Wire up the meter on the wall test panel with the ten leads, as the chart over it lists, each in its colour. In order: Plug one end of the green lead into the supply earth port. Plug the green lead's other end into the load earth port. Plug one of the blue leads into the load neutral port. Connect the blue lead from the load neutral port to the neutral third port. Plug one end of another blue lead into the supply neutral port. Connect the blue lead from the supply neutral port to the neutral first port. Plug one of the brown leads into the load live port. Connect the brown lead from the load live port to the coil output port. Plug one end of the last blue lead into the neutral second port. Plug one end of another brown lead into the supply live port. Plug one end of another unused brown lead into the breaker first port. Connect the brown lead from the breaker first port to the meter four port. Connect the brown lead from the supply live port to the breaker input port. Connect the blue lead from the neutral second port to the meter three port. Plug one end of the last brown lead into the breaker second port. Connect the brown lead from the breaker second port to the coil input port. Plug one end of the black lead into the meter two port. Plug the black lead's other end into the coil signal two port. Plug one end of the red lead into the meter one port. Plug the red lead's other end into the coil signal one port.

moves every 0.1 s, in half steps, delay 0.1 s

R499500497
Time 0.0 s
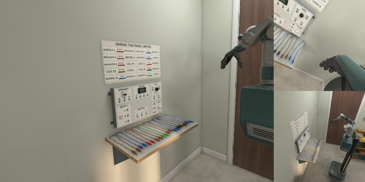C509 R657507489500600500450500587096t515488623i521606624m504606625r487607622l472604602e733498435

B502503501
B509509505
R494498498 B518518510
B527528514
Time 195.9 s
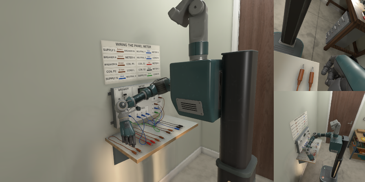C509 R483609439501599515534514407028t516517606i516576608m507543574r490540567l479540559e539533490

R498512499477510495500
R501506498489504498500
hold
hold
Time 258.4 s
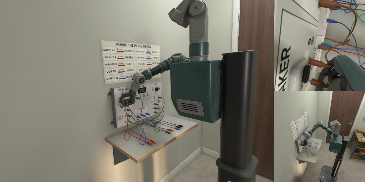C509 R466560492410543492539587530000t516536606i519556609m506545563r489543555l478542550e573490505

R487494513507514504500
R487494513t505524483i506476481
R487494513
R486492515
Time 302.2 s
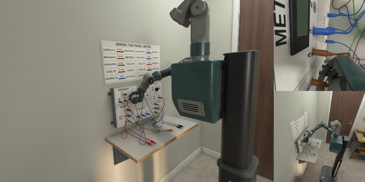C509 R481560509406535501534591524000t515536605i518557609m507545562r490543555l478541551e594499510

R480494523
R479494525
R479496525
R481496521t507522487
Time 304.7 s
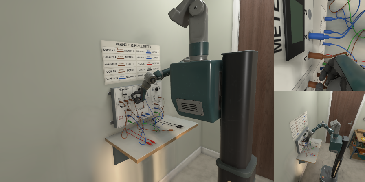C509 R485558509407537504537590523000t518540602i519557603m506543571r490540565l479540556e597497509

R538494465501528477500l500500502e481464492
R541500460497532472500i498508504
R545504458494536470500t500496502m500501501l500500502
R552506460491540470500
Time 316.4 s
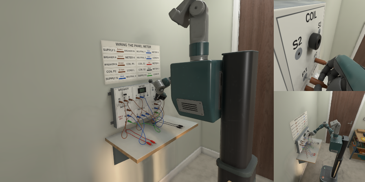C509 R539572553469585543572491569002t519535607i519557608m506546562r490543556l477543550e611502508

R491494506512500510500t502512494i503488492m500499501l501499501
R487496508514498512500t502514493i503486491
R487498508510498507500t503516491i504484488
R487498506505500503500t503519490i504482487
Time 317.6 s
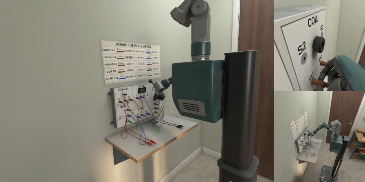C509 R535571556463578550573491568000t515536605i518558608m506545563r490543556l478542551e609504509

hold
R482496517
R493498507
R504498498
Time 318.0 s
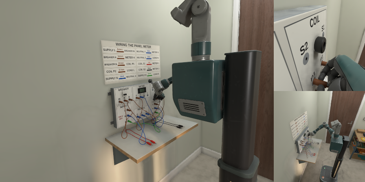C509 R535571557463578550573491568000t514537604i518559608m506545563r490543556l478542551e608504509

R505498496
hold
R499498497
hold
Rt504516490i504482488
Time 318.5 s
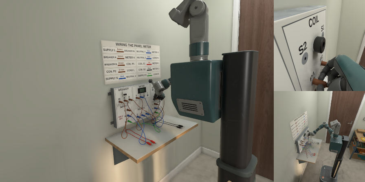C509 R535571556462578550572491568000t515537605i518558609m506545563r490543556l478542551e610504509

R498498499t501506497i501493497
Rt500499500i500501500
Rt500499500
R501498498t500501500
R504492493t500499500
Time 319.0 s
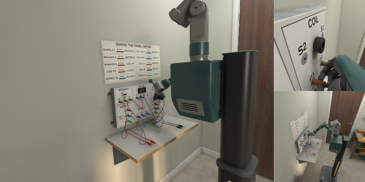C509 R535571556462578550572491569002t515535605i518560609m506545563r490543556l478542551e610504509

R509484487t500496501i499503500e508488496
R514478478496504499500t501489501i499511499m500499505r500500503l500499501e513484494
R521478468489510498500t501485502i498515499m500500506r500498506l501498505
R527486458482516498500t500489500i499513499m500500506r501496505l501499504
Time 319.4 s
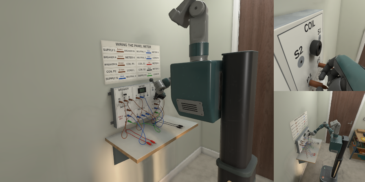C509 R537568554463578550573492568009t515530606i517564609m506544564r490543557l478541551e612502508

R536496449478524497500t500493500m500500506r500498505l501498504
R542506439472530499500t501497500i500502500m500499505r500500503l501498503
R546512434468534501500r500501503l501499503
R545520432466536504500m500500502r500500502
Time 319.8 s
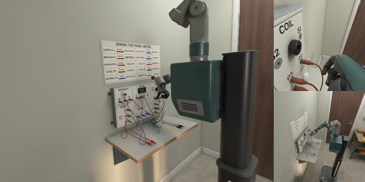C509 R546567544472586542584501555027t515518607i516576608m506544572r490540563l479538557e615501507

R545530432468538505500
R544540433470540506500r500499501l500500501e522514495
R541548434471540507500e520516494
R538558434474542507500l500501501
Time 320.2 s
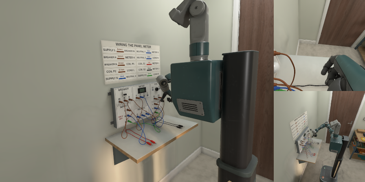C509 R556574529478593528595515528028t516518607i516576608m506544574r490540565l479538559e620503506

R535566439477544506500
R529574445480544501500
R526580450482542498500
R520578458484538492500
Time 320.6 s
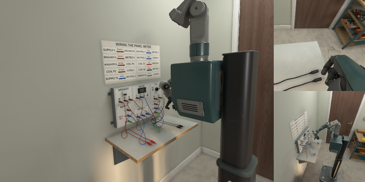C509 R564588516481596519598520493028t516518607i516576608m506544574r490540566l479539560e622509506

R515574469484534487500
R507564478485528486500
R504552486487524487500e462522511
R503538492489518488500e466516509
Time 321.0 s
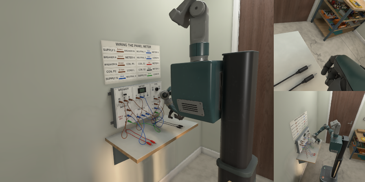C509 R568605509493599511594510466028t516518607i516576608m506544574r490540566l479539560e616516508

R502526494491512489500e470516506
R501512496e483508503
R499502497
R499498497500500500500
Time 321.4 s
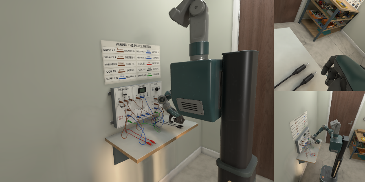C509 R568611508502600505590500457028t516518607i516576608m506544574r490540566l479539560e610519510

hold
R501500498
R509508501
R518516502
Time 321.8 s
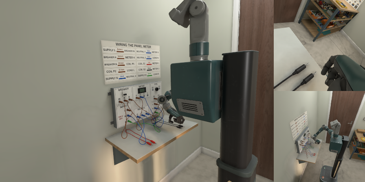C509 R568611508502600505590500457028t516518607i516576608m506544574r490540566l479539560e610519510

R522520503500502500500
R522522503
R516522501
R512520500
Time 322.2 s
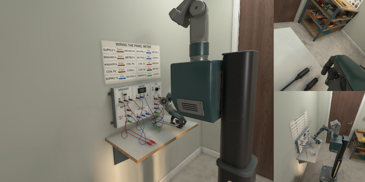C509 R573615509502600504590500456028t516518607i516576608m506544574r490540566l479539560e612521509

R507516500
R502514497500502500500
R497512498500508500500
R496508499500516500500
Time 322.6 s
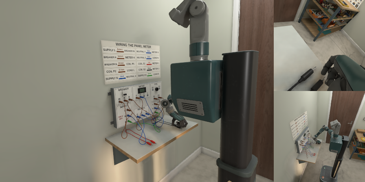C509 R574619510502600504590500455028t516518607i516576608m506544574r490540566l479539560e612522509

R494504501500522500500
R491500503500526500500
R485498509500518500500
R480498516
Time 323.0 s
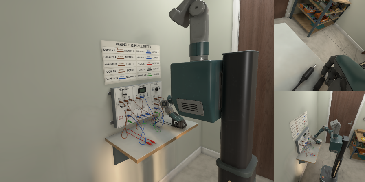C509 R573621510503600504582500442028t516518607i516576608m506544574r490540566l479539560e612524509

R480500516
R482496512502498501500t500503500i500497500
R491484506502488501500t501509500i501491500
R500470500502478501500t500505499i500498499
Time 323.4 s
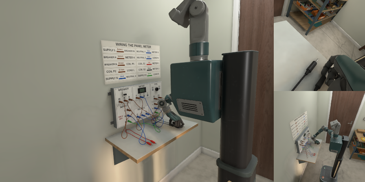C509 R569621514503600504580500440027t516518607i516575608m506544574r490540566l479539560e608524510

R504468493504486501500t500509497i501491496m500500498r500501498l500500498
R504474491507502500500t500499500i500496500m500499500r500501500l500499500
R504482491510524499500t500499500m500500501r500500501l500500501
R505486492513544499500t501500501i500499502m500500501
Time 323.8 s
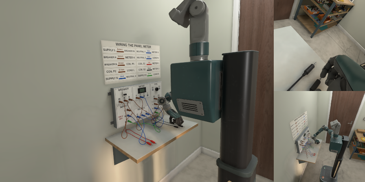C509 R569615514502600507585502447013t517527605i518566606m506543573r490541565l479539559e610521509

R507488490514552497500t501503500e519490496
R508490491512554496500t500504499i501495498r500500499l500500499e520494494
R507492493512554496500t501511496i502488495m500500497r500500497l500500497e520498494
R508494491512554493500t500501500i500501500m500501500r499500500l501500500
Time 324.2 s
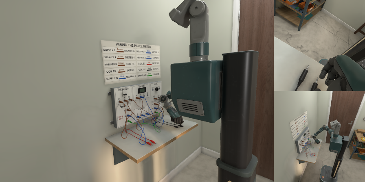C509 R571612513507598516561508421012t517527606i518565607m506543574r490540566l478539560e615520508

R508494491508554491500i499505502m500500501r500500501
R507492493507554493500
R509496494504554491500t500498501
R509498494502554489500
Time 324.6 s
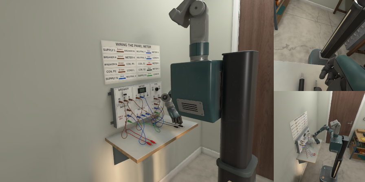C509 R573611511520596517525512404010t517529606i518565607m506544574r490540566l479539560e619520507

R506500499499554487500
R502500501496552488500
R498502506494552487500
R495504511490552486500
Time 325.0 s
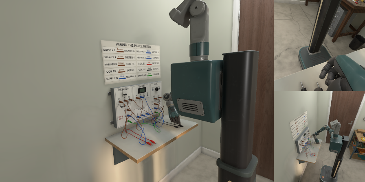C509 R575611511534594506486512402011t518528606i518566608m506543574r490540566l479539560e621521506

R492504516484550487500
R492504516483548489500
R495504511482544491500
R497504508481536492500
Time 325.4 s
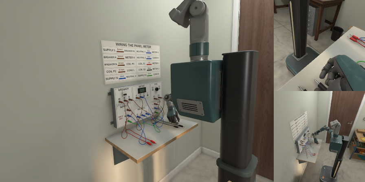C509 R574612513541590483451506413011t518528606i518566608m506543574r490540566l479539560e619524507

R501502503488520497500
hold
hold
R493508493e484502506
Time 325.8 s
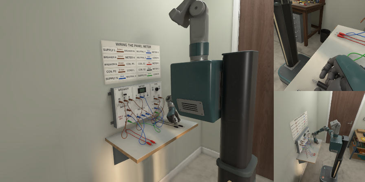C509 R574613514540586467437500423011t518528606i518566608m506543574r490540566l479539560e618527507

R485518490500496500500
R479524491500494500500
R481524492
R486522496500498500500
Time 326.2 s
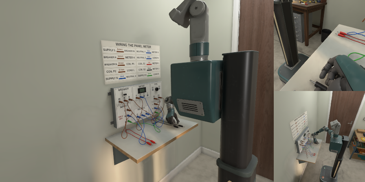C509 R571616513540586468438500421011t518528606i517566608m506543574r490540566l479539560e614528508

R493522500
R497518501
R498512499t500503500i500497500
R499508497t500505500i501495500
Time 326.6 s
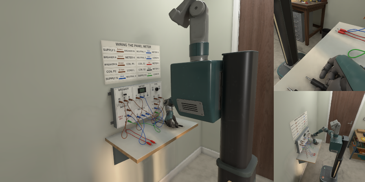C509 R569621513541586468439500421011t518528606i517566608m506543574r490540566l479539560e610531508

hold
Ri500495500
Ri500495500
Rt499502500i500495500
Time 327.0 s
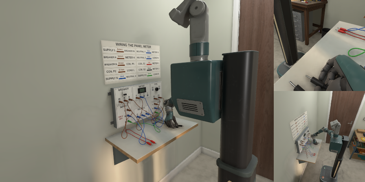C509 R569622514541586469439500421005t519532606i518560608m506543574r490540566l479539560e609532508

Rt499500500i500498500
Rt500503498i501496498m500500499r500500499l500500499
Rt500509496i502492496m500500497r500500497l500500497
Rt501515493i503487492
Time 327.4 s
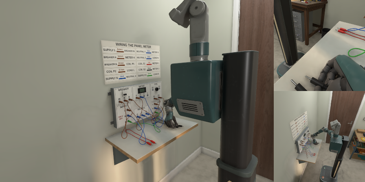C509 R569622513541586469439500421003t519532606i518557608m506543574r490540566l479539559e609532508

Rt501518491i503484490m500500497r500500497l501500497
R499498497i503484490m500500497r500500497
Rm500500497r500500497l501500498
Rt502518490i504483489m500500497r500500497l500500498
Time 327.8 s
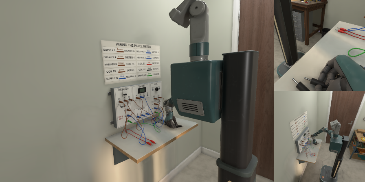C509 R569622513541586469439500421000t518535605i519556607m506543570r490540562l479539556e609532508

Rm500500497r500500497l500500498
hold
Rm500500497r500501498l500501498
Rt502520488i504481487m500500497
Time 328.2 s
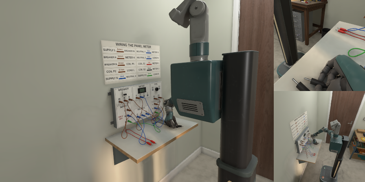C509 R569622513541586469439500421000t518535606i519556608m507544566r491540559l479539553e609532508

R503492495t503523486i505479485m500501498
R504482493t503523485i505478484m500501498r499501499l500501499
R507474490503498499500t503520488i505480487
R506470487503496499500t502516491i504484490m500501498r499501498l500501498
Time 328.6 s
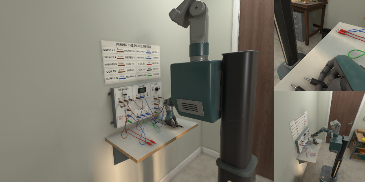C509 R569619513541586469439500420000t518535606i518556608m507544563r490541557l479541552e611530508

R505466484507492500500t501512494i502488493r500501498
R504464486513486499500l500501499
R500458488520476499500r500502500
R496452488524466499500
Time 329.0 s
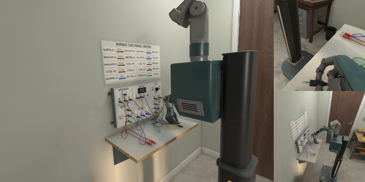C509 R571612511543588479446506416000t515535607i525555608m507545562r490542555l478542550e616525508

R491450489526460500500t505515491i496488492m500500501l500500501
R489448491523458501500
R487446491521454504500t506512493i497489493
R485446490520452506500i500489493
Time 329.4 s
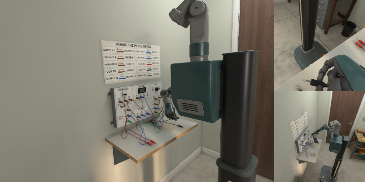C509 R569602511544589509474522406001t516535607i520556608m506545562r490544556l478542551e619517507

R482448491517452507500e492468502
R478450493514452504500
R474450495511450505500
R473452494510450507500t504513493i495489493
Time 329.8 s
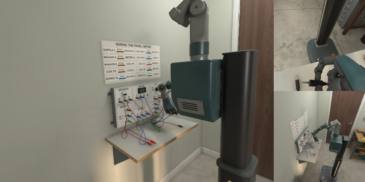C509 R564590511531589534508533406000t517535607i526554608m506545562r490544556l478542551e618511508

R472452496508450505500
R469454499507450504500
R466456501505450503500i501490494
R463458502503448502500
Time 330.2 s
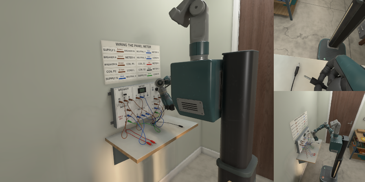C509 R557580511512587547540539417001t519534606i518556608m507545562r490544556l478542551e615506508

R463462502503448502500e473474501
R462464504504448501500e476472501
R461464505504448498500e474480502
R460466507504448498500
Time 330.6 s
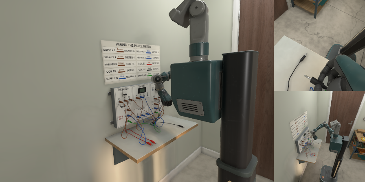C509 R548572513492586550569541440001t519535606i518556609m507545562r490544556l478542551e609501509

R458470509505450496500
R459474511505450496500
R458476513507448497500
R458478516509448497500
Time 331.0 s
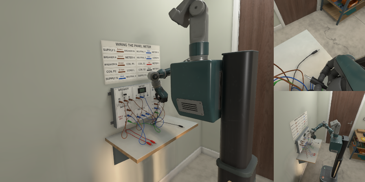C509 R538566516476586546587540472001t519535606i518556609m507545562r490544556l478542551e603498509

R460480517509450497500
R462482518511450498500e492486497
R462484521511450498500e499486497
R464486522513450499500e504494498
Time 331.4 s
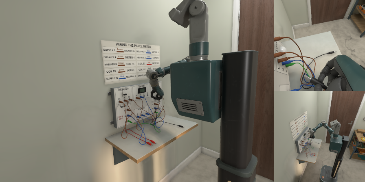C509 R529562520461583539592538510001t519535606i518556609m507545562r490544556l478542551e600495509

R467492524512452500500e511500498
R470494523511456502500t501512494i502489494
R474494521511460502500t501513493i503488493
R480496520511466502500
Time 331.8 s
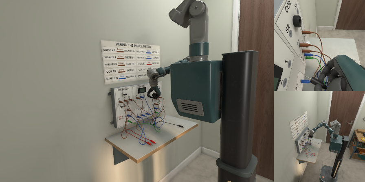C509 R521560525449581530583536543001t519535606i518556609m507545562r490544556l478542551e602494508

R485498516508472503500t501512494i502489494
R488500511505480503500
R492500504503488502500
Ri502489493
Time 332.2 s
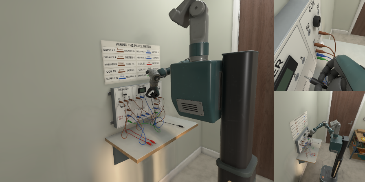C509 R518560529443579523572535560001t519535606i518556609m507545562r490544556l478542551e605496508

R499498497500500500500
hold
hold
R497500501497496498500
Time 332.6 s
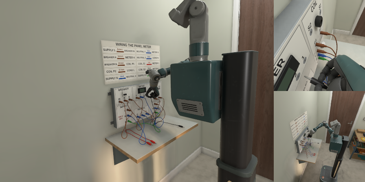C509 R517560529443579523572535561001t519535606i518556609m507545562r490544556l478542551e606496508

R492502504493490496500
R491502506493486496500
R491502506493486496500
R495502504
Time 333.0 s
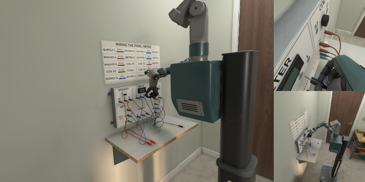C509 R516561530444581515568535564001t519535606i519556609m507545562r490544556l478542551e606496508

hold
hold
hold
R498498499
R496500499499500497500
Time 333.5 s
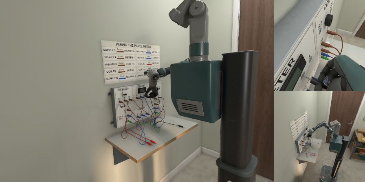C509 R516561531444582513567536565001t519535606i519556609m507545562r490544556l478542551e605496508

R494500501
R494498501500500500500
R496496502
R498494503502500501500
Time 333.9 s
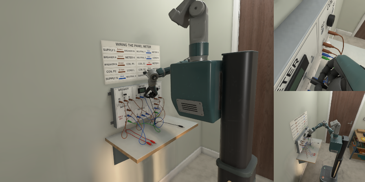C509 R515561531445582512567535565001t519535606i519556609m507545562r490544556l478542551e604496508

R498494503505502503500
R495492504511506509500
R493494507517510514500t501513493i503487492e500500500
R489496509521512516500t502515492i504485490e494500501
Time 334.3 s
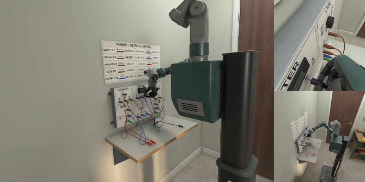C509 R514560533442579518567535565001t518535606i518557609m507545562r490544556l478542551e604496508

R486496510514508512500t503517490i504482488
R486498507506504506500t503519488i504480486
R486494507t504522486i505479484
R483492511503500502500t505523485i506477482
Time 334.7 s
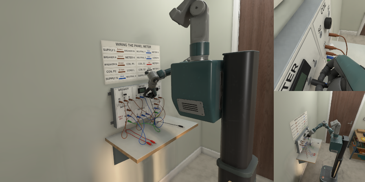C509 R513560535438573527569534564001t517535606i518557609m507545562r490544556l478542551e603497509

R482492512t505523485
R481492514
R481494514
R481494514
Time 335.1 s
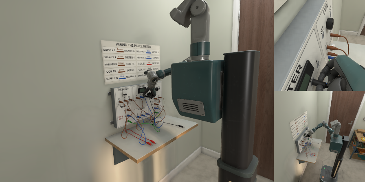C509 R512560536438573528569534564001t516536606i518557609m507545562r490544556l478542551e602497509

R478494519
R477494521
R478496519
R484496513
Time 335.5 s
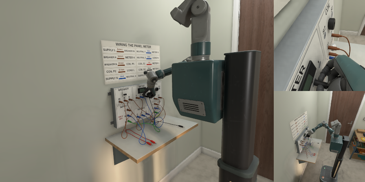C509 R511560537438573528569534564001t515536605i518558609m507545562r490544556l478542551e601497509

R494498506
R503500495
R504500493
hold
